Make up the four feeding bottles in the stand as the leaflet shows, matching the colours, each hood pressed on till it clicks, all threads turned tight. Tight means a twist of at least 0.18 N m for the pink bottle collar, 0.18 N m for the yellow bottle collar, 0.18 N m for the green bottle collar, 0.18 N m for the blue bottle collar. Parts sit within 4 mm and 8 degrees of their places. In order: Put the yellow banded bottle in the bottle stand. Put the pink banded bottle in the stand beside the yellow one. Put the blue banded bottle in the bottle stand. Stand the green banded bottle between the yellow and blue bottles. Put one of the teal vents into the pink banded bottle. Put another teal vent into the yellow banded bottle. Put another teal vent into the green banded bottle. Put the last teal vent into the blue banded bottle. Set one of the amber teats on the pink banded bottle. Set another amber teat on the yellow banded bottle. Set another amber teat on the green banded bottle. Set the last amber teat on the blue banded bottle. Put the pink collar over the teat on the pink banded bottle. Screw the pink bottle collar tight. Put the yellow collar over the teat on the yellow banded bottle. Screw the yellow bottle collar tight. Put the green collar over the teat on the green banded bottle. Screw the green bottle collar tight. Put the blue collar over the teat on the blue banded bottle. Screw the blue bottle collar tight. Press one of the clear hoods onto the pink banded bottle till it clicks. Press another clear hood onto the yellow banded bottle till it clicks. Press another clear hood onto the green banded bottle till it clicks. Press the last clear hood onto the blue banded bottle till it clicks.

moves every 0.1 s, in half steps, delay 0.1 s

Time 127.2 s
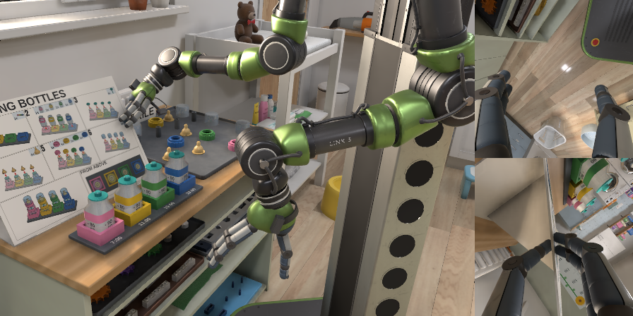C525 R428613546469541414570449451000t500492645i512507646m488507646e532562546 L511639427470595495594530516126t500575645i512426647m488426647e592554440

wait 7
Rt500506497i500495498m500495498
Rt500499500i500499500m500499500
Rt500498500i500502500m500502500
R502498500t500498500i500503500m500503500
Rt500497500i500504500m500504500
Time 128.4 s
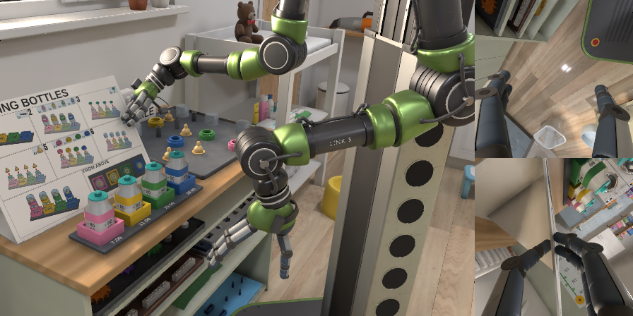C525 R428612547469541414570449451002t500489645i512508647m488509647e532562546 L511639427470595495594530516126t500575645i512426647m488426647e592554440

Rt500492500i500509500m500508500
Rt500491500i500510500m500509500
Ri500508500
hold
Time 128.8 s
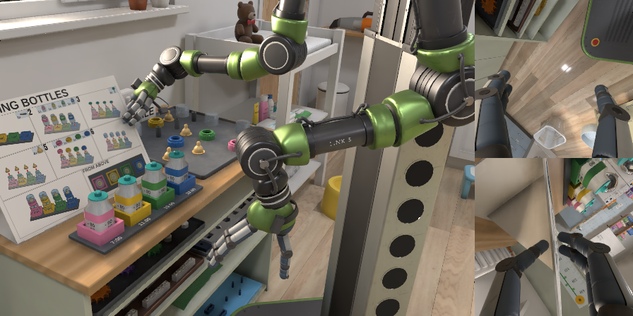C525 R428612546469541414570449451019t500481645i512517647m488517646e532562546 L511639427470595495594530516126t500575645i512426647m488426647e592554440

hold
R507498509m500501500
R520498526
R535498550
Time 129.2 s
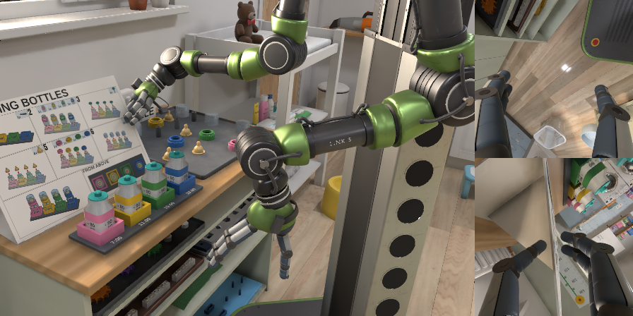C525 R429612548469541414570449451022t500480645i512519647m488519647e532562546 L511639427470595495594530516126t500575645i512426647m488426647e592554440

R552498572
R550492572t500491500i500509500m500509500
R538480555503500495500m500510500
R524480545511504488500t500492500
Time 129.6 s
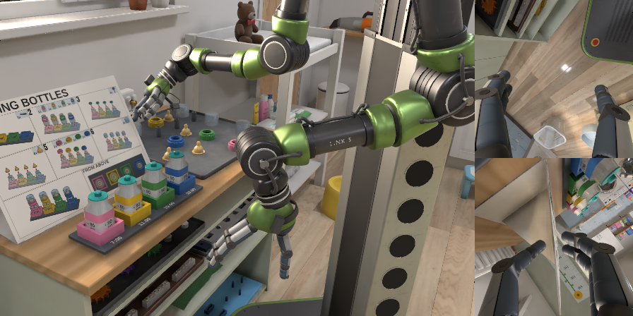C525 R437611559469541414570449450033t500474645i512524647m488524647e533562546 L511639427470595495594530516126t500575645i512426647m488426647e592554440

R523492551521508479500i500504500
R529510563529512474500
R532518570532512471500
R532522574532514471500
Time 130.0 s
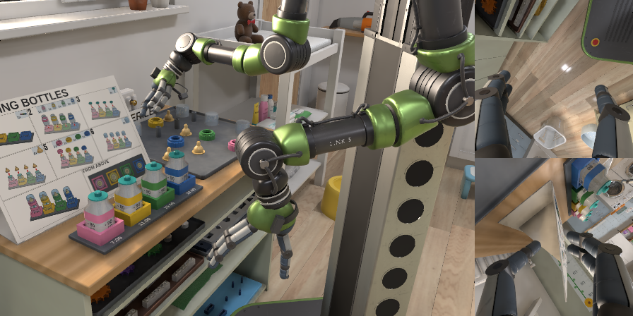C525 R441612568471555421561448441041t500471645i512528647m488529647e533562546 L511639427470595495594530516126t500575645i512426647m488426647e592554440

R533520576534514471500
R532522574534514471500
R532522574537514473500
R530522575537514475500
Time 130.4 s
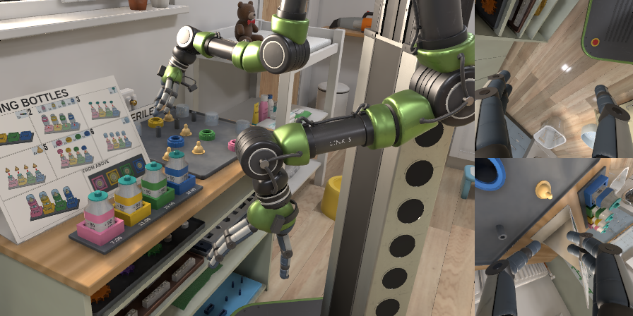C525 R447617583476575439545453424041t500471645i512528647m488529647e532562547 L511639427470595495594530516126t500575645i512426647m488426647e592554440

R530522575537514477500
R532522574539514476500
R532524574539514476500
R532524574539514478500
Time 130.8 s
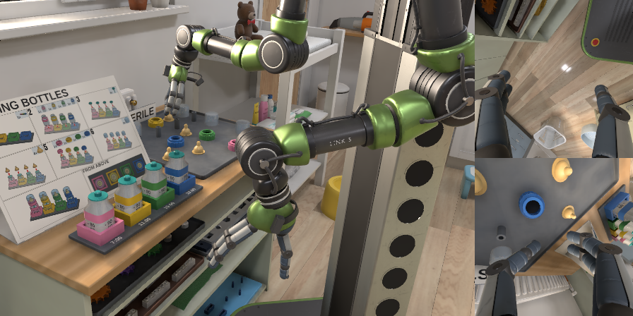C525 R453621597484590459532466412041t500471645i512528647m488529647e532561547 L511639427470595495594530516126t500575645i512426647m488426647e592554440

R532524574539514478500
R532524574542512480500
R532524572542512480500
R529524567540510482500
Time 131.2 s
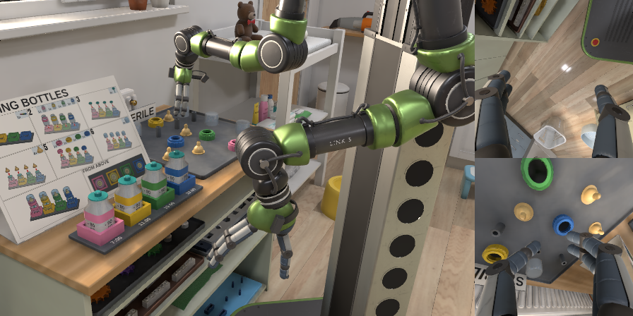C525 R458626611493598483521485404041t500471645i512528647m488529647e531561547 L511639427470595495594530516126t500575645i512426647m488426647e592554440

R526520559534508485500
R520522542525506491500
R511526523
R505526507508502497500
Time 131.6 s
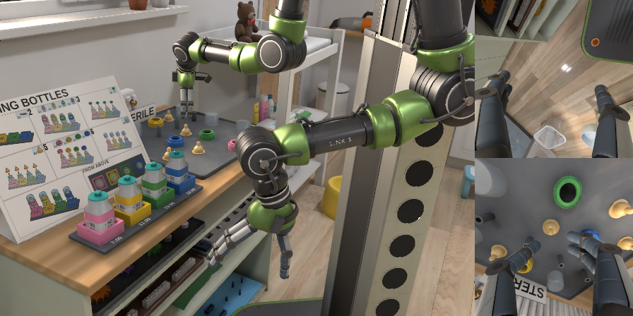C525 R462630619500600499517499401041t500471645i512528647m488529647e531561548 L511639427470595495594530516126t500575645i512426647m488426647e592554440

R502520502
R500510500502500500500
hold
hold
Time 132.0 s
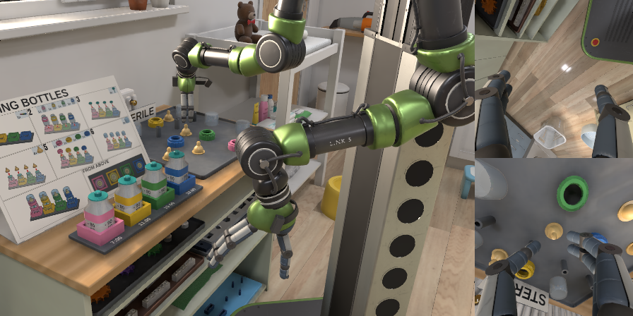C525 R462633620500600500517500401041t500471645i512528647m488529647e530561548 L511639427470595495594530516126t500575645i512426647m488426647e592554440

hold
R500514500
R500528502
R500544502
R500550500498500502500
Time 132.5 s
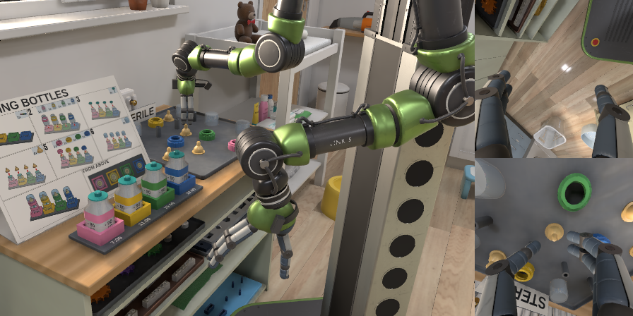C525 R462637620500600500517500401041t500471645i512528647m488529647e529561549 L511639427470595495594530516126t500575645i512426647m488426647e592554440

R502550498
R502540500
R500528500
R500518500
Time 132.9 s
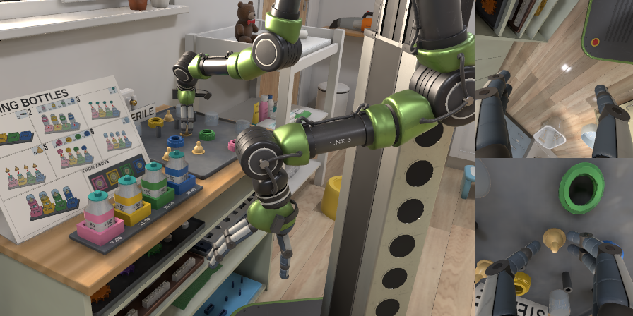C525 R462644620500600499517500401041t500471645i512528647m488529647e528561551 L511639427470595495594530516126t500575645i512426647m488426647e592554440

hold
hold
hold
Rt500504500i500495500m500496500
Rt500505500m500495500
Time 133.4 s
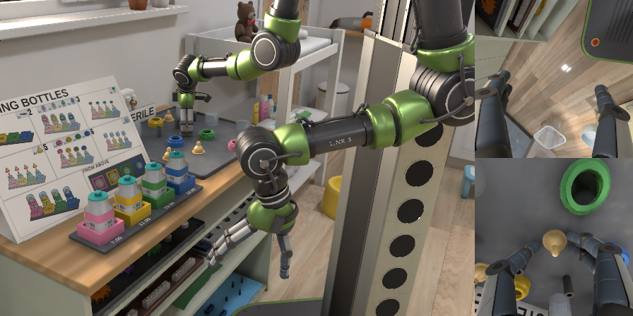C525 R462646620499600500517500401040t500471645i512528647m488528647e527561551 L511639427470595495594530516126t500575645i512426647m488426647e592554440

Ri500495500m500495500
Rt500505500i500495500m500495500
Rt500505500i500495500m500495500
Ri500495500m500495500
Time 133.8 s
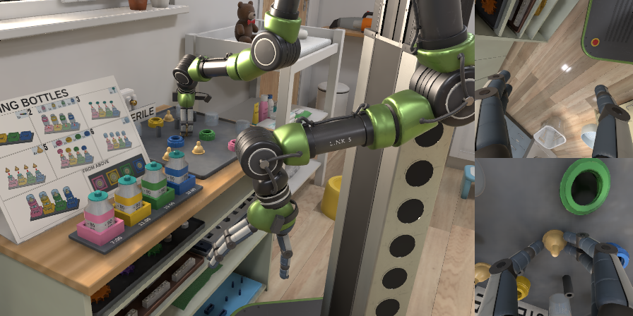C525 R462646620499600500517500401028t500477645i512521647m488522647e527561551 L511639427470595495594530516126t500575645i512426647m488426647e592554440

Rt500505500i500495500m500495500
Rt500499500i500499499m500495500
Rt500502499i500497499m500498499
Rt500506498i500494498m500496498
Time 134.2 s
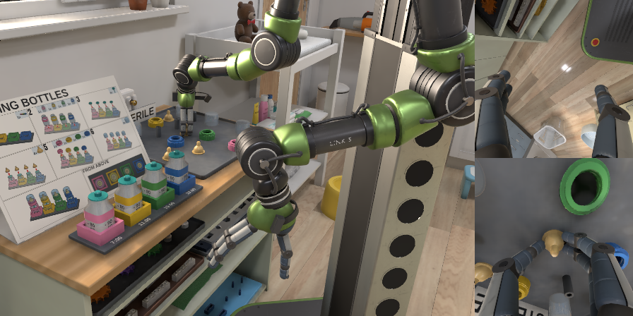C525 R462646620499600499517500401025t500478646i512520647m488519647e527561551 L511639427470595495594530516126t500575645i512426647m488426647e592554440

Rt500510497i500492498m500494498
Rt500511497m500493498
Rt500510497i500491497
Rm500492497
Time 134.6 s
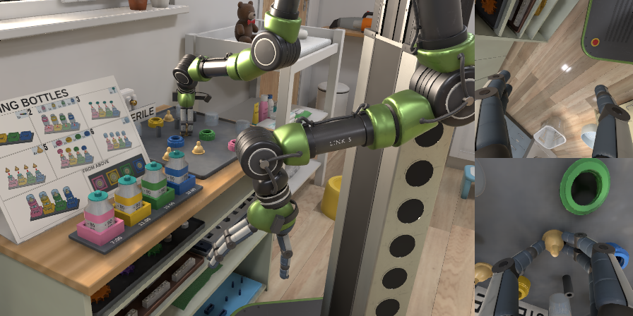C525 R462646620499600499517500401024t500480645i512520647m488520647e527561551 L511639427470595495594530516126t500575645i512426647m488426647e592554440

hold
Ri500490497
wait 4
R502502500
hold
hold
R500482488
R498464474500498500500
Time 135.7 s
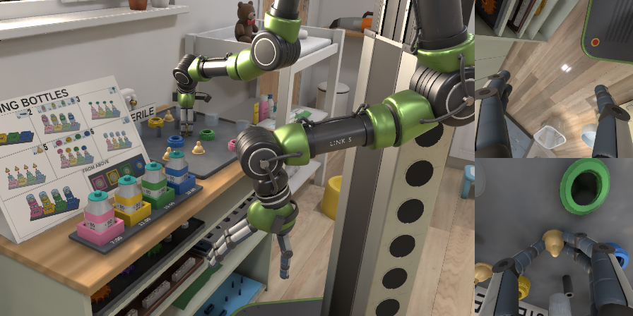C525 R462646620499600499517500401024t500480645i512520647m488520647e527561551 L511639427470595495594530516126t500575645i512426647m488426647e592554440

R492452439502496500500
R485452405500494500500
R483458377500494500500
R480464370500494500500
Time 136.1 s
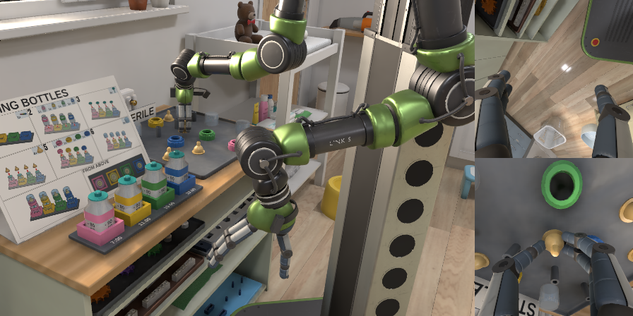C525 R460638609500600500519500402024t500480645i512520647m488520647e534562544 L511639427470595495594530516126t500575645i512426647m488426647e592554440

R482468367500494500500
R480470368498494500500
R480470368498494500500
R478470366498494500500
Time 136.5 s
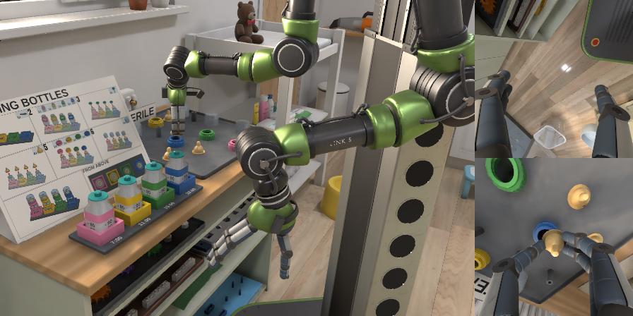C525 R456633586500600501522501403024t500480645i512520647m488520647e542562541 L511639427470595495594530516126t500575645i512426647m488426647e592554440

R477470366498494500500
R477470366498494500500
R476470368498494500500
R476470368498494498500
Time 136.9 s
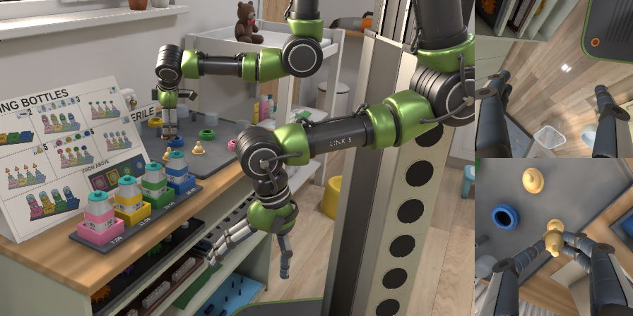C525 R453628563499600501526501403023t500480645i512520647m488520647e543561543 L511639427470595495594530516126t500575645i512426647m488426647e592554440

R474470366498494500500
R474468366498494500500
R474468366498494500500
R474468366498494498500
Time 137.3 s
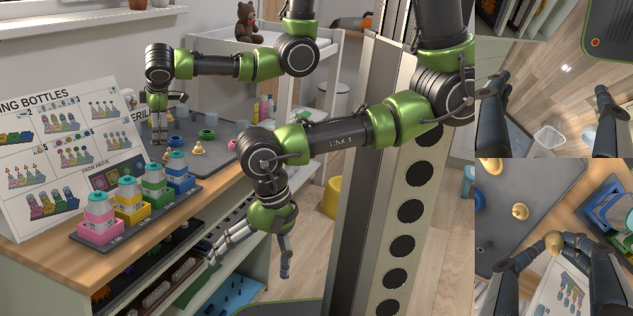C525 R448622540499600501530501404023t500480645i512520647m488520647e536562543 L511639427470595495594530516126t500575645i512426647m488426647e592554440

R472470367498494498500
R472470367498492498500
R472468367
R472468369498494500500
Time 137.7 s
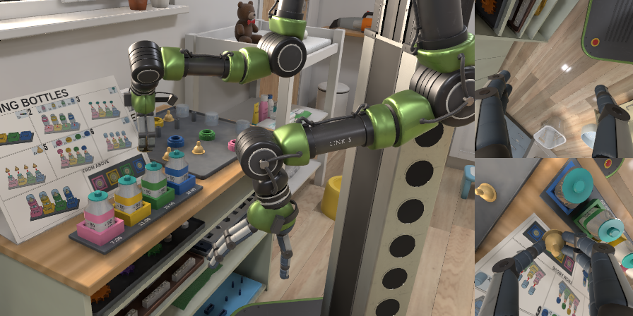C525 R443617517500600501533501406022t500480645i512521647m488518646e525561537 L511639427470595495594530516126t500575645i512426647m488426647e592554440

R472468369498494500500
R474470368498492500500
R474468368
R474468370498494500500
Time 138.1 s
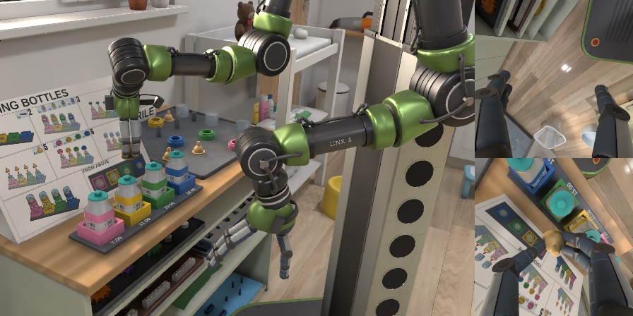C525 R438612494500600501537501407022t500480645i512521647m488518646e514557526 L511639427470595495594530516126t500575645i512426647m488426647e592554440

R472468371498494500500
R472472373498494500500t500508498i500489496m500494499
R477484388498494500500
R482496410
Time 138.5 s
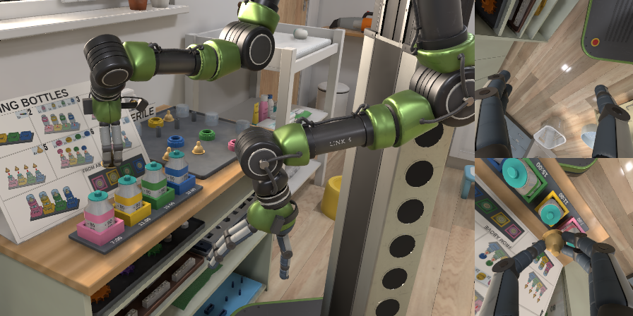C525 R433607471499600500540501408023t500480645i512521647m488518646e503550512 L511639427470595495594530516126t500575645i512426647m488426647e592554440

R491514447
R497522476498498500500
R499522496
R500514502
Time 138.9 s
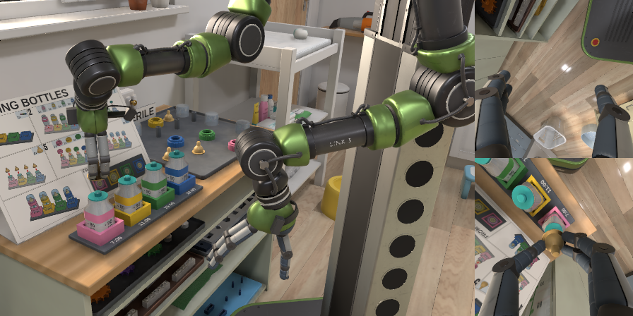C525 R431610462500600500542500409023t500480645i512520647m488518647e500546507 L511640427470595495594530516126t500575645i512426647m488426647e592554440

hold
hold
R502500502
hold
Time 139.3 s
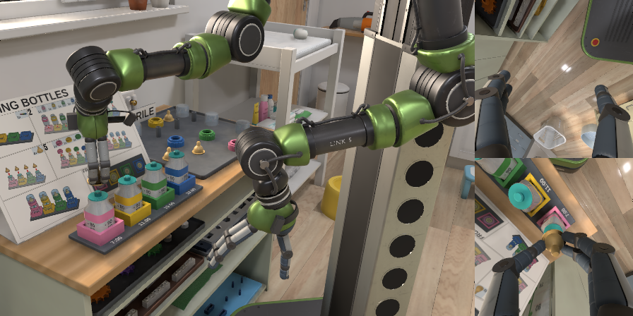C525 R431611462500600500542500409023t500480645i512520647m488518647e500546507 L511639427470595495594530516126t500575645i512426647m488426647e592554440

hold
hold
hold
R501498504
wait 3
R500514502
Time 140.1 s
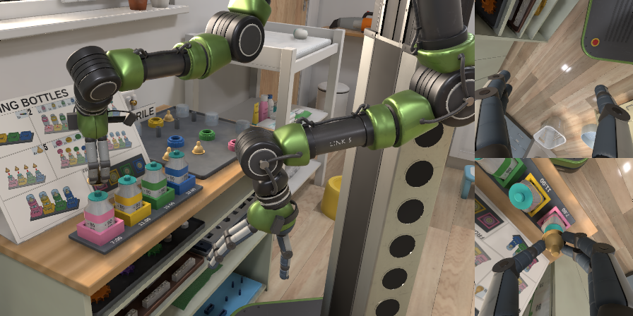C525 R431611462500600500542500409023t500480645i512520647m488518647e500546507 L511639427470595495594530516126t500575645i512426647m488426647e592554440

R500530502502500500500
R500540502
R500540500
R500532500
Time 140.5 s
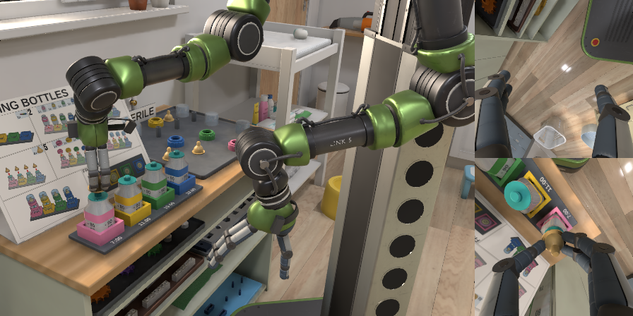C525 R431617462500600501542501409023t500480645i512520647m488518647e499545505 L511639427470595495594530516126t500575645i512426647m488426647e592554440

R502522502
hold
hold
hold
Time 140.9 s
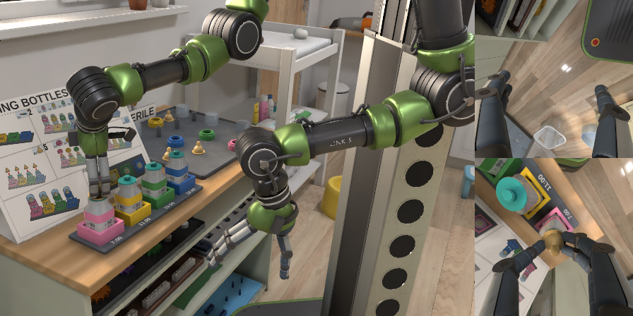C525 R431620462500600500542500409023t500480645i512520647m488518646e498545505 L511639427470595495594530516126t500575645i512426647m488426647e592554440

Rt500504499i500494498m500497499
Rt500501500i500499500m500499500
Rt500499500i500502500m500502500
Rt500497500i500503500m500503500
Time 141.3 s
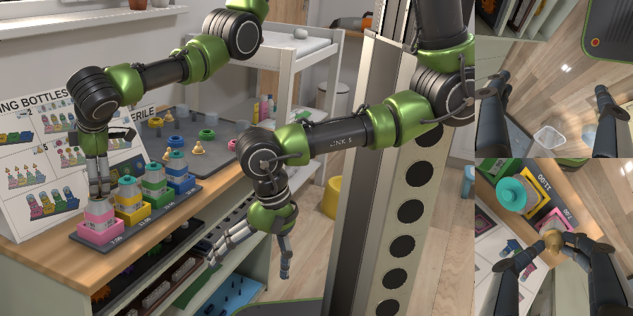C525 R431620462500600500542500409024t500478646i512520647m488518646e498545505 L511639427470595495594530516126t500575645i512426647m488426647e592554440

Rt500496500i500505500m500505500
hold
Rt500499500
Ri500501500m500504501
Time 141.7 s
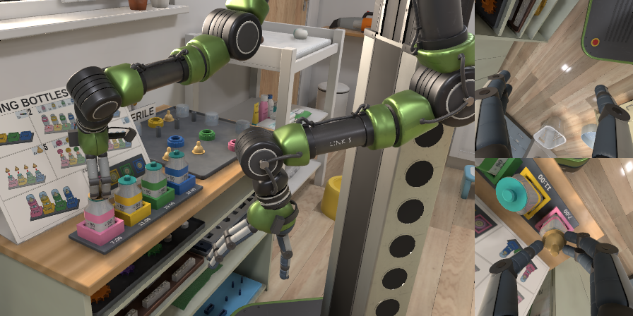C525 R431620462500600500542500409031t500475646i512525647m488521646e498545505 L511639427470595495594530516126t500575645i512426647m488426647e592554440

R500492502t500499500i500501500m500507502
R500476502m500504501
R500458502m500502500
R502444502
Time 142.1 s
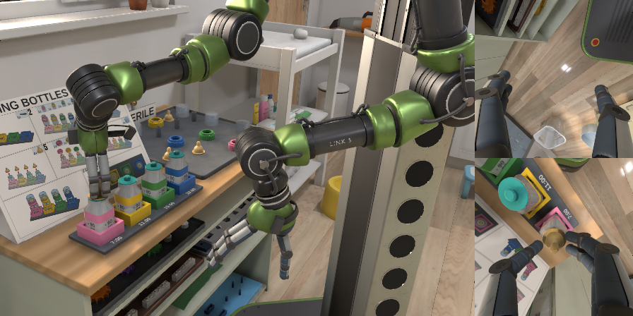C525 R431617462500600500542501409035t500474646i512526647m488526647e499545506 L511639427470595495594530516126t500575645i512426647m488426647e592554440

R509444519500502500500t500496500i500503500m500503500
R519456550500506500500m500503500
R530476585500512498500
R539496610500514498500
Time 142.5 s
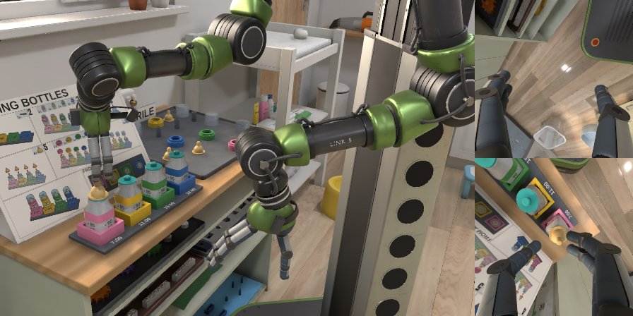C525 R433609469500600500539500408041t500471646i512528647m488528647e503550512 L511640427470595495594530516126t500575645i512426647m488426647e592554440

R545508621500514500500
R547516625500514500500
R545518625500516500500
R545520623502516500500
